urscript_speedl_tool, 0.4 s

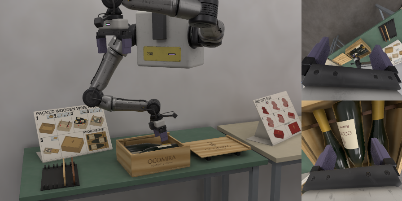R 42 601 1869, 21 97 8, 35 0 -94, 80. L -128 86 1247, 0 100 0, -85 0 52, 94. Base. Camera 748, -1 21 98, 100 2 0

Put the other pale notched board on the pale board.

speedl(in_tool([-0.149, 0.000, -0.105, -0.05, -0.05, 0.52]), a=5) # right
rq_move(156) # right
speedl(in_tool([0.000, 0.000, 0.000, 0.00, 0.00, 0.00]), a=5) # left
rq_move(0) # left
set_base([0.000, 0.000, 0.000])
